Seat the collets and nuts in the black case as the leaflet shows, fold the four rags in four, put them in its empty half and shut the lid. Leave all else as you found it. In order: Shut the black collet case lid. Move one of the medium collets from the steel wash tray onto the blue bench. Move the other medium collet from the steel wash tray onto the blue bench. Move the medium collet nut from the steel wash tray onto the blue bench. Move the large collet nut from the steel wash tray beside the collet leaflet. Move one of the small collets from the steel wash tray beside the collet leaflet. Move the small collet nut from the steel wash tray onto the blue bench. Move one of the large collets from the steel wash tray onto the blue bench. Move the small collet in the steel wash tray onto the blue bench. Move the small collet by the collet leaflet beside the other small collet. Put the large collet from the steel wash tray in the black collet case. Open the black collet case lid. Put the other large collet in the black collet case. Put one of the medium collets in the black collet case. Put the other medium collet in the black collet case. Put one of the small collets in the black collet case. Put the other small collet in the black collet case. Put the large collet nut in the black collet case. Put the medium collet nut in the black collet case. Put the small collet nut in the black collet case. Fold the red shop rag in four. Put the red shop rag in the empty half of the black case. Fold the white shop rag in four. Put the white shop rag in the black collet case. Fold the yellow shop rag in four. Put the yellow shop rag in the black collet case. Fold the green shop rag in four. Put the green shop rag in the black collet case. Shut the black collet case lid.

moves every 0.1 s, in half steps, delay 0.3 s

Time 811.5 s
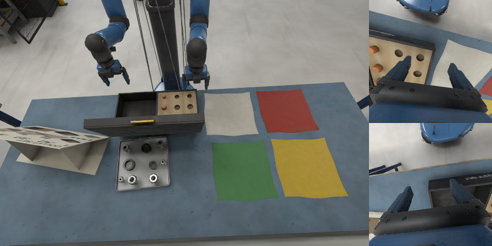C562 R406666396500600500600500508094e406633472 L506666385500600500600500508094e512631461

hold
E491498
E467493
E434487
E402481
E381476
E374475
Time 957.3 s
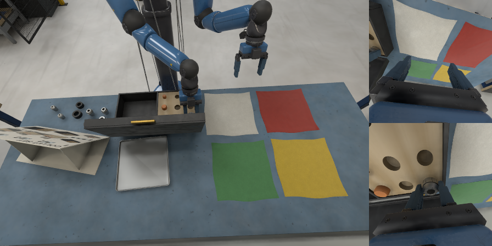C562 R500673349503594466600500508040e442606424 L564643383503594466600500508094e518623459

hold
hold
hold
R500480500
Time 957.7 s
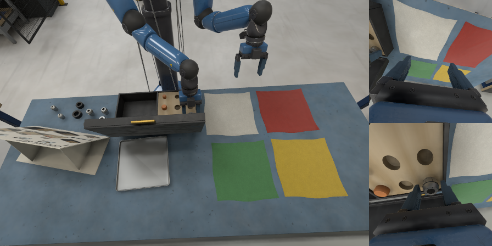C562 R500673349503594466600500508051e442606424 L563643383503594466600500508094e518623459

R498462500
R488448501
R472444502502500502503
R440462502
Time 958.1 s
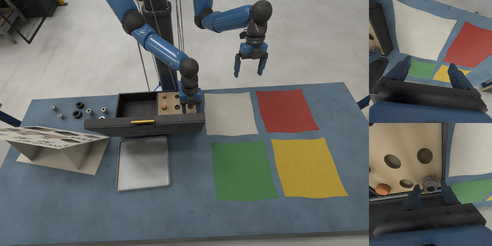C562 R500669349503594466600500508051e441606424 L564643383503594466600500508094e518623459

R412486504504500500500
R396500505506502500500
R392502504506502502505
R394504506506500502500
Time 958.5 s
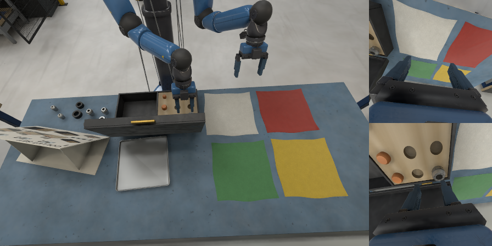C562 R488661349503594467600500508051e433612428 L564643383503594466600500508094e518623459

R396504505506500502500
R396502505506500502500
R396502503504500502503
R396502503504500502500
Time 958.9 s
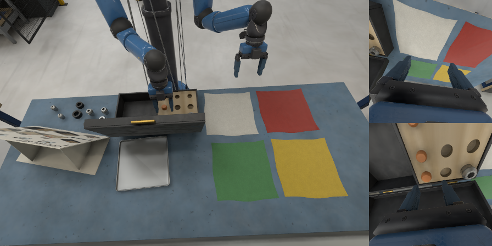C562 R461661350503596472600500508056e420618433 L563643383503594466600500508094e518623459

R394502506506500502500
R394502506506500502500
R396504505506500502500
R398504505504502502500
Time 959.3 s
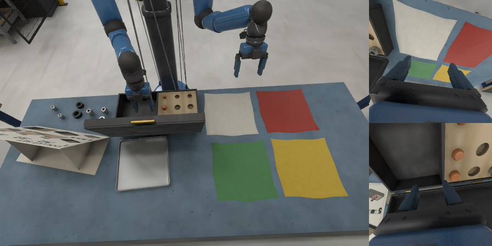C562 R438662352502597476600500508059e411621439 L563643383503594466600500508094e518623459

R396508505504502502503
R396510503504500502500
R396512503
R398514505502500502500
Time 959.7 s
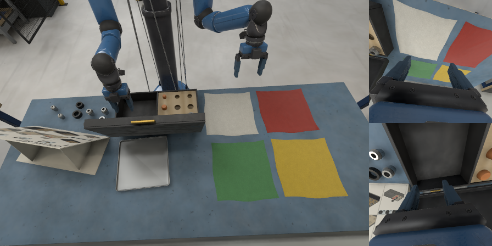C562 R418663353502598479600500508059e405622442 L563643383503594466600500508094e518623459

R400518505504500502500
R412534502
R428550501
R456562501
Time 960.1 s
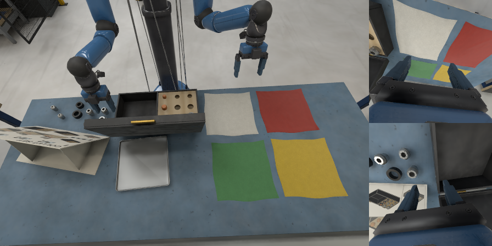C562 R395666354502598482600500508062e400622443 L563643383503594466600500508094e518623459

R484566501
R498560500
R500550500
R500536500
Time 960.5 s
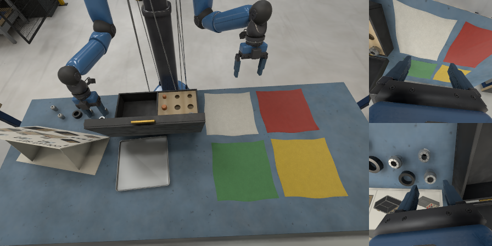C562 R384679354502598482600500508062e398622443 L563643383503594466600500508094e518623459

R500524500
R500512500
R500504500
hold
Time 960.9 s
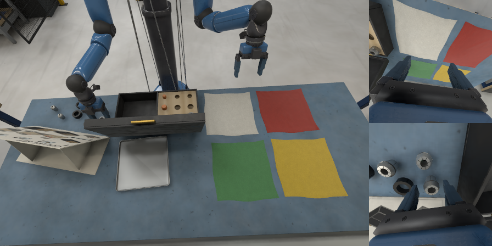C562 R384688354501598482600500508062e398622443 L563643383503594466600500508094e518623459

R500500502502500500460
R500500502502500500460
R500498500500500500460
hold
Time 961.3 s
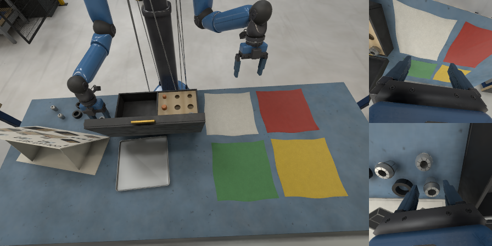C562 R384689354501598483600500508062e398622442 L563643383503594466600500508094e518623459

R500500500500500500460
R500500500500500500460
R500500500500500500490
R500500500500500500490
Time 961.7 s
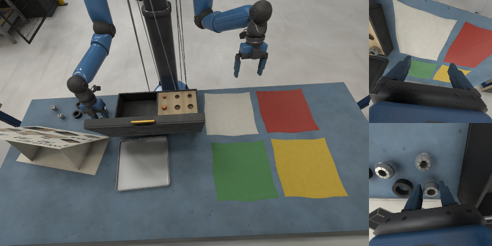C562 R384689354501598483600500508040e398622442 L563643383503594466600500508094e518623459

R500500500500500500490
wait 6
R500502500
hold
hold
R500484500
R500464500
R502442498
R508426497
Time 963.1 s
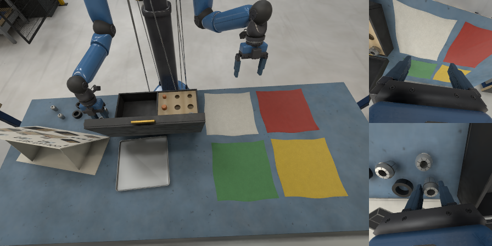C562 R384688354502598483600500508040e398622442 L563643383503594466600500508094e518623459

R520416495498500500500
R535414491496500500500
R553422488496500500500
R571438487496500498500
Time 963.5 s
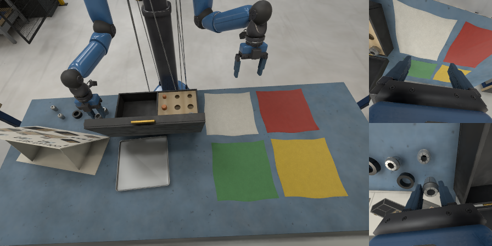C562 R385675353501598482600500508040e398622442 L563643383503594466600500508094e518623459

R585462490
R594484493
R598494497500500500500
R598496499
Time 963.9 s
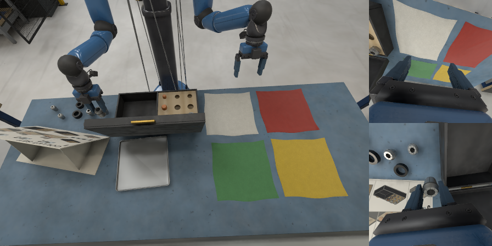C562 R401659351502598479600500508040e401622440 L563643383503594466600500508094e518623459

R598498497
R598498497502500498500
R598498497
R598498497
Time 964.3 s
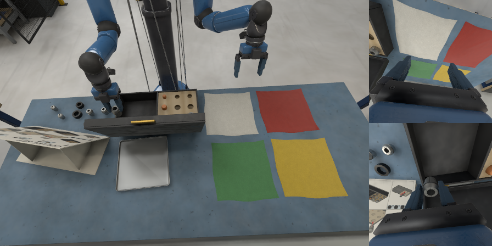C562 R423659350501598480600501508040e407621438 L563643383503594466600500508094e518623459

R598498497502500500500
R598498499
R598498499
R596496497
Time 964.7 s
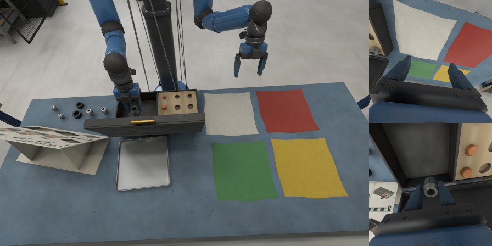C562 R442659349501598481600500508040e414619432 L563643383503594466600500508094e518623459

R594496497
R592498497
R584502500502498500500
R572510499
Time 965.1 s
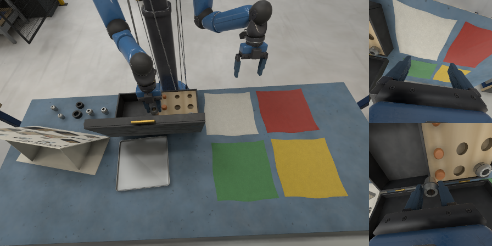C562 R467659348501598482600500508040e424614426 L563643383503594466600500508094e518623459

R546524501
R522536500
R508536501
R502526502
